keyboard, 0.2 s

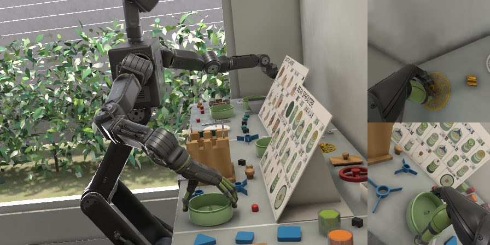R 2 548 1179, 1 100 1, 99 -1 12, 96, tips 15 -20 119, 21 112 121, 4 108 124, -12 107 121, -28 103 103. L 453 565 2419, 0 100 0, -96 0 -29, 12, tips 15 -31 125, 24 -59 126, 6 -57 126, -10 -40 66, -21 -39 60. Base. Camera 583, -3 26 97, 99 13 0

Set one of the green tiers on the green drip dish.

R> thumb 0 -1 -1 index 0 -2 0 middle 0 2 -1 ring 0 -1 0 little 0 1 -1 L> r2 x12 thumb 0 -2 -1 index 0 -2 0 middle 0 -1 -1 little 0 0 -1
